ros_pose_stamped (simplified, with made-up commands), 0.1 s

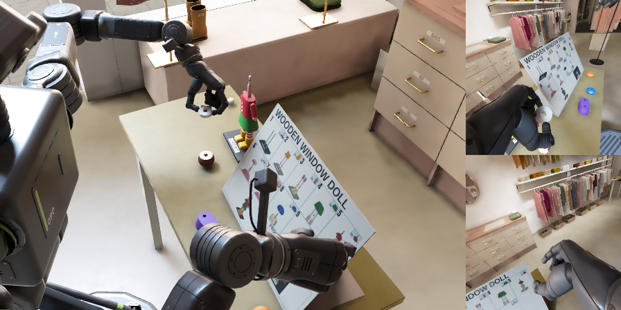R 570 -129 376, 28 70 -65, 93 -37 0, 24, tips 15 20 124, 15 74 125, 6 43 74, -10 40 66, -21 39 60. L 342 383 209, -11 -47 -87, -97 24 0, 20, tips 17 -22 106, 17 -70 108, 6 -44 68, -10 -42 60, -22 -40 54. Base. Camera 424 -565 982, -1 72 -70, 100 2 1
right_pose: {position: {x: 0.5698, y: -0.1292, z: 0.3760}, orientation: {x: -0.752, y: -0.509, z: -0.347, w: 0.234}}
right_gripper: {position: 0.0244}
right_thumb: {thumb_x: 0.0151, thumb_y: 0.0195, thumb_z: 0.1242}
right_index: {index_x: 0.0151, index_y: 0.0744, index_z: 0.1254}
right_middle: {middle_x: 0.0064, middle_y: 0.0435, middle_z: 0.0738}
right_ring: {ring_x: -0.0096, ring_y: 0.0402, ring_z: 0.0658}
right_little: {little_x: -0.0210, little_y: 0.0395, little_z: 0.0598}
left_pose: {position: {x: 0.3425, y: 0.3831, z: 0.2092}, orientation: {x: 0.595, y: -0.764, z: 0.156, w: 0.197}}
left_gripper: {position: 0.0197}
left_thumb: {thumb_x: 0.0171, thumb_y: -0.0221, thumb_z: 0.1065}
left_index: {index_x: 0.0168, index_y: -0.0698, index_z: 0.1081}
left_middle: {middle_x: 0.0063, middle_y: -0.0440, middle_z: 0.0676}
left_ring: {ring_x: -0.0103, ring_y: -0.0418, ring_z: 0.0598}
left_little: {little_x: -0.0216, little_y: -0.0403, little_z: 0.0543}
base: {forward: 0.0000, left: 0.0000, turn_left: 0.000}

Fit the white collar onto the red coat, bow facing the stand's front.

right_pose: {position: {x: 0.5697, y: -0.1292, z: 0.3761}, orientation: {x: -0.753, y: -0.508, z: -0.347, w: 0.234}}
right_gripper: {position: 0.0245}
right_thumb: {thumb_x: 0.0152, thumb_y: 0.0195, thumb_z: 0.1242}
right_index: {index_x: 0.0151, index_y: 0.0743, index_z: 0.1253}
right_middle: {middle_x: 0.0064, middle_y: 0.0436, middle_z: 0.0739}
right_little: {little_x: -0.0208, little_y: 0.0395, little_z: 0.0599}
left_pose: {position: {x: 0.3517, y: 0.3899, z: 0.2177}, orientation: {x: 0.659, y: -0.708, z: 0.173, w: 0.183}}
left_gripper: {position: 0.0165}
left_thumb: {thumb_x: 0.0167, thumb_y: -0.0234, thumb_z: 0.1065}
left_index: {index_x: 0.0171, index_y: -0.0649, index_z: 0.1066}
left_middle: {middle_x: 0.0063, middle_y: -0.0441, middle_z: 0.0672}
left_ring: {ring_x: -0.0100, ring_y: -0.0415, ring_z: 0.0593}
left_little: {little_x: -0.0212, little_y: -0.0402, little_z: 0.0544}
